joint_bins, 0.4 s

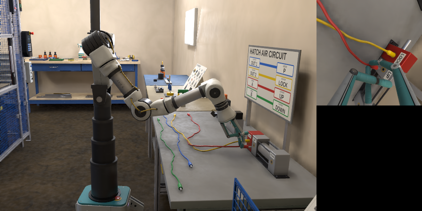R joints 34 6 6 83 9 -89 -13, 721 -341 51, 47 6 -88, 88 11 47, 33, tips 0 53 154, 8 1 200, -8 0 200. Torso joints 422. Base. Camera 402 -1666 545, -5 97 -23, 100 5 1

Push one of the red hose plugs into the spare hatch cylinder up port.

132 127 126 125 127 128 130 66 128 128 128 128 128 128 128 128 128 128 128 128 128
